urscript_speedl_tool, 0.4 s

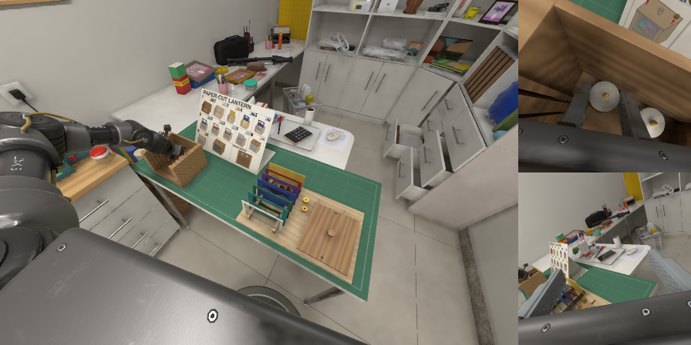R 530 260 131, -27 7 96, 96 15 26, 110. L -389 594 642, 4 81 59, 97 10 -21, 37. Base. Head 18 49. Camera 644, 0 76 65, 100 0 0

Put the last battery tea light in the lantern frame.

speedl(in_tool([0.000, 0.000, 0.000, 0.00, 0.00, 0.00]), a=5) # right
rq_move(0) # right
speedl(in_tool([-0.017, 0.003, 0.020, 0.02, 0.00, 0.01]), a=5) # left
rq_move(189) # left
set_base([0.000, 0.000, 0.000])
set_head([0.00, 0.00])
